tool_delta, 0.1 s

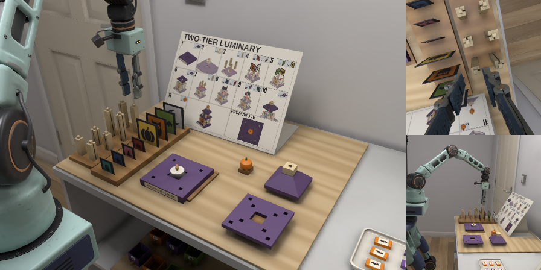R -224 477 1039, 0 100 0, -83 0 56, 34. Base. Camera 1447, -1 53 85, 100 3 0

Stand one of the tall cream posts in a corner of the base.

R497506514500500500500 B500500500
